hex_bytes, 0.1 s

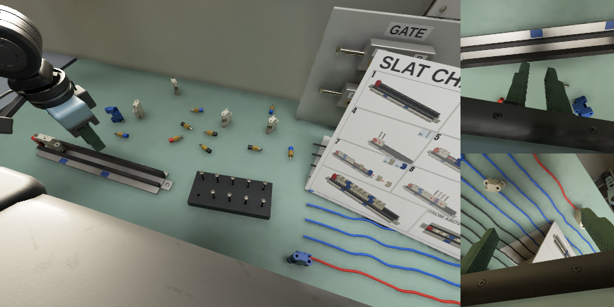R 613 279 -35, -1 100 1, -74 0 -67, 110. L -295 337 273, 0 100 0, -80 0 60, 22. Base. Head 17 54. Camera 436, 0 81 58, 100 0 0

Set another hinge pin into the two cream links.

80080080080080080000078E6DC803800800800CCC800800800800800
